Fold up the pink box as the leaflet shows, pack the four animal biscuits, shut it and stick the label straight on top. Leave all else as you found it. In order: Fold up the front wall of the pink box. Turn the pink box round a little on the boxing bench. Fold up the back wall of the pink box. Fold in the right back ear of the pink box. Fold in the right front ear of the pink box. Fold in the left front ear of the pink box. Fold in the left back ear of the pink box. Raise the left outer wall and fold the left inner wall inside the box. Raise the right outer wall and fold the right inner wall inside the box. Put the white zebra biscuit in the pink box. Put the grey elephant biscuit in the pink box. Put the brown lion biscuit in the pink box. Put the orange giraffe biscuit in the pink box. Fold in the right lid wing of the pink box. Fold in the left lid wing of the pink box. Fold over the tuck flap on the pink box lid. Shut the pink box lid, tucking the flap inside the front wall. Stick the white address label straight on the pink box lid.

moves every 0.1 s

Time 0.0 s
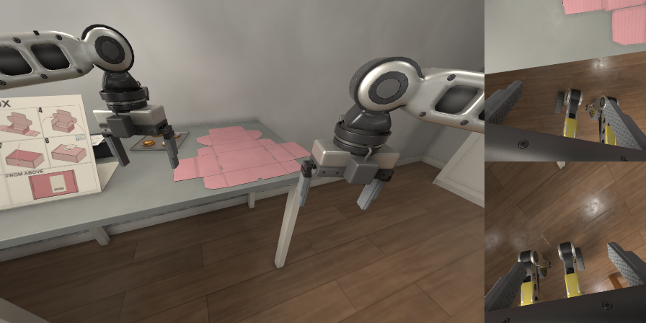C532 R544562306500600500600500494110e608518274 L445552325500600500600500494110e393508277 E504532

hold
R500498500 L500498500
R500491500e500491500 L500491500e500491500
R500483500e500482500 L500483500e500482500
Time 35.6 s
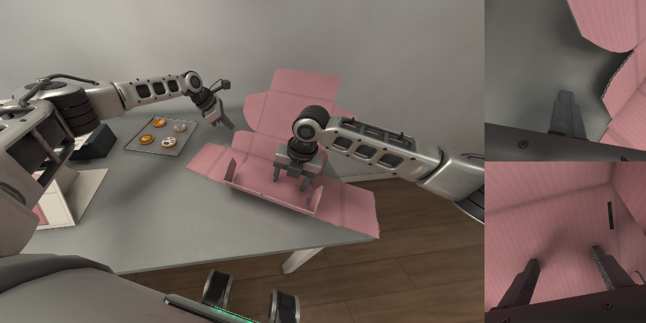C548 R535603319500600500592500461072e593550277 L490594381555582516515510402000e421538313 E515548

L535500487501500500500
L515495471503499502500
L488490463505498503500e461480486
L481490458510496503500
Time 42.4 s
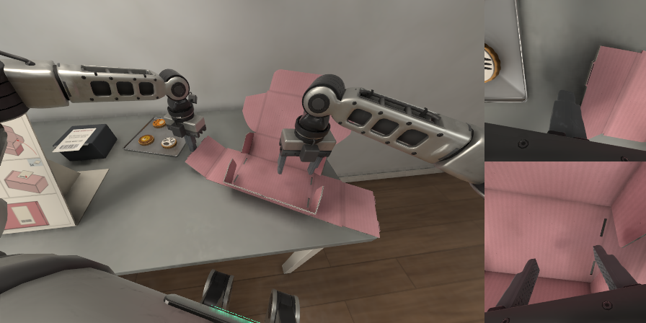C548 R536589320500600500600500498074e595541278 L456597350500600500593500462000e403524304 E515548

R510472502500459500500e506481499
R518479502499459500500e511486494
R525487501499459500500
R529494501500459500500 L500500500
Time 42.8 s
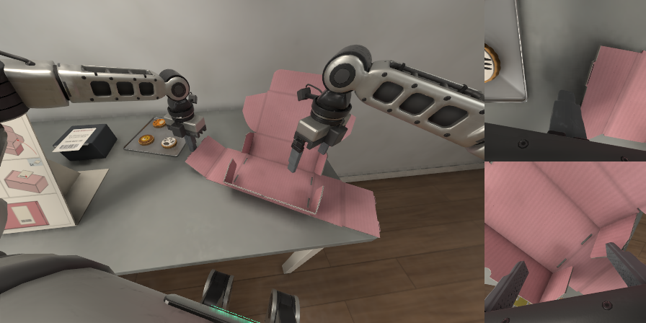C548 R544578320500600499579501561106e599535276 L456597350500600500593500462000e403524304 E515548

R529500500500460501500
R525503500499467500500
R518502500500476500500
R509501500500487500500
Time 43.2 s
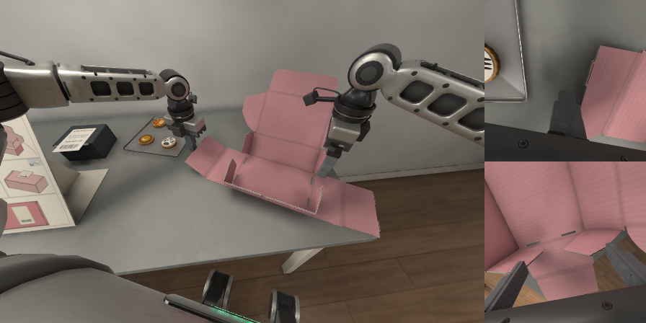C548 R554578321499600499541501591106e605535271 L456597350500600500593500462000e403524304 E515548

hold
hold
hold
hold
R500506499
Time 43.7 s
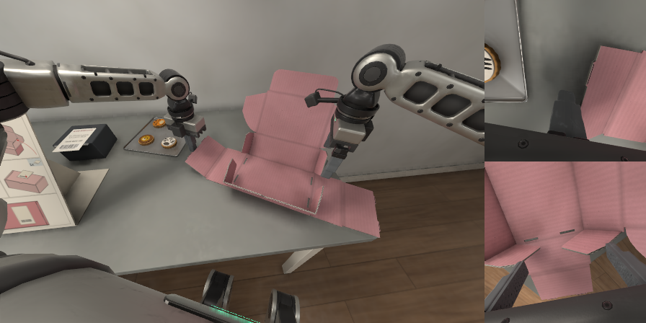C548 R555578320499600499537501593106e605535270 L456597350500600500593500462000e403524304 E515548

R500511498498500500500
R501510498496500502500
R500505498495500502500
R497503493
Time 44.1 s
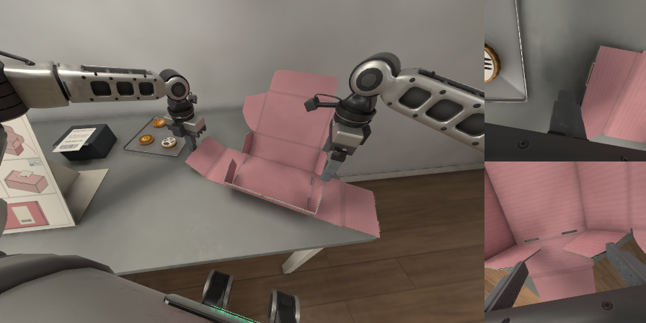C548 R555581320498600495537506593106e605537271 L456597350500600500593500462000e403524304 E515548

R494503487
R493504482
R493504482
R493507482500500500500
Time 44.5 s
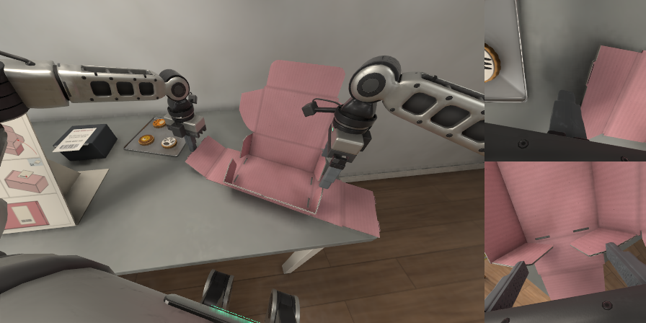C548 R552581314498600495537505593106e606537269 L456597350500600500593500462000e403524305 E515548

R494508484502500500500e507501493
R497507490501500500500
R500505498499500500493
R501506502
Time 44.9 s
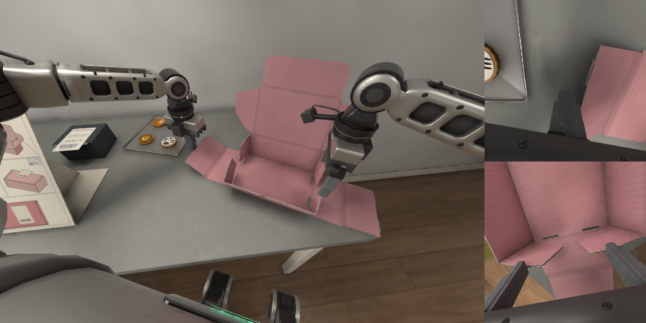C548 R551582310499600497538503593098e608537268 L456596350500600500593500462000e403524304 E515548

R501507503500500500485
R502508503501500500500
R502508504502500499485
R502510504504500498500
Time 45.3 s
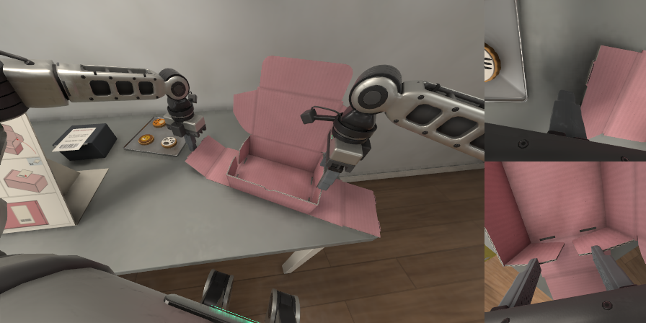C548 R551583311499600498538502593067e608537268 L456596350500600500593500462000e403524304 E515548

R501509503505500498486
R501511501503500499500
R500509501501500499500
R500509500
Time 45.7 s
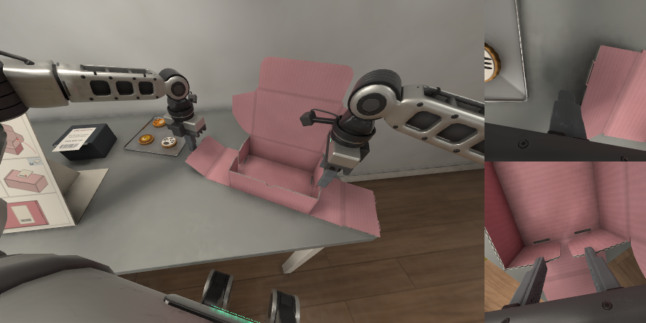C548 R552584313501600504538495593052e608537267 L456596350500600500593500462000e403524305 E515548

hold
hold
R500509499498500501494 L517490495
R500509498497500501500 L533481488
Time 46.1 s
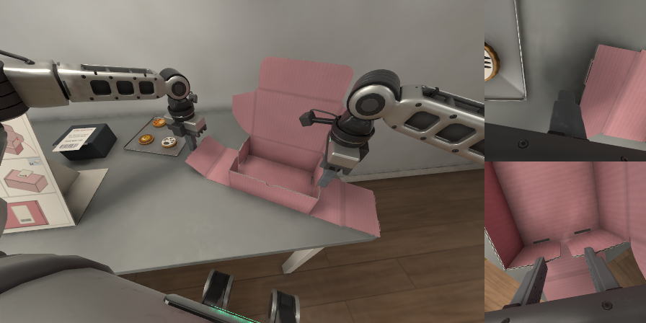C548 R552584313502600504537495593052e608538267 L457596350500600500593500463000e404523305 E515548

R500508498497500501500 L541480485e519489511
R499508498496500501500 L541487483e521488511
R499508499497500501500 L533484487
L524477490
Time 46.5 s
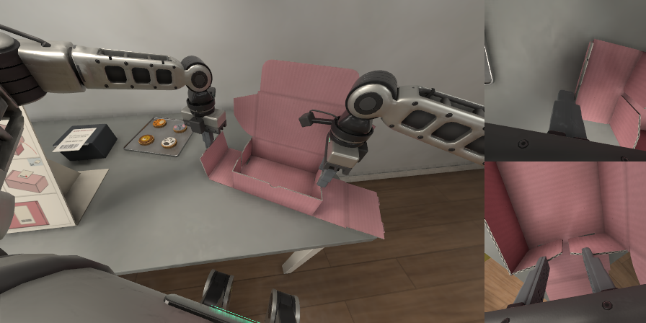C548 R552585312500600500538499593045e608538268 L474587343500600500593500462000e412519309 E515548

L526474490
L532477487
L533483487
L528490489500500500524
